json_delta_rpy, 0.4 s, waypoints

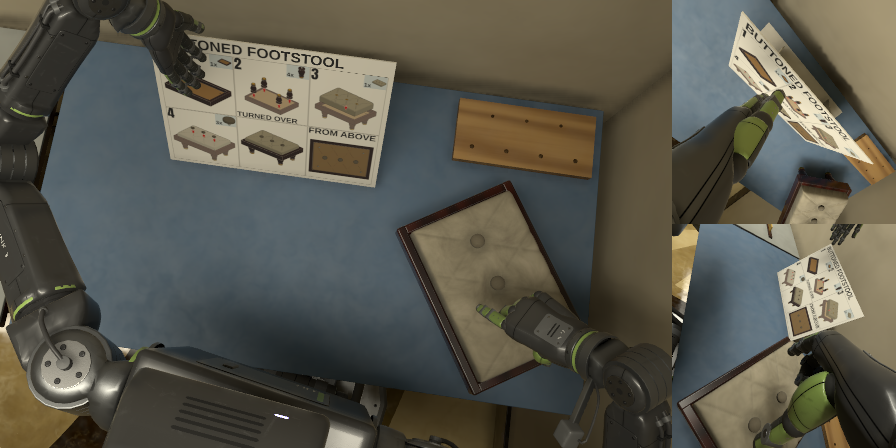R 264 -314 299, -2 -1 -100, 37 93 -2, 73, tips 15 -13 123, 15 106 124, 7 44 74, -10 41 66, -21 39 60. L 515 203 391, 13 -88 -46, 1 -46 89, 30, tips 55 -104 75, 27 -144 97, 4 -154 102, -18 -145 98, -40 -123 85. Base. Camera 177 -65 1236, 17 5 -98, 31 -95 0

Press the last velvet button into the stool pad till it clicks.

{"done": true}
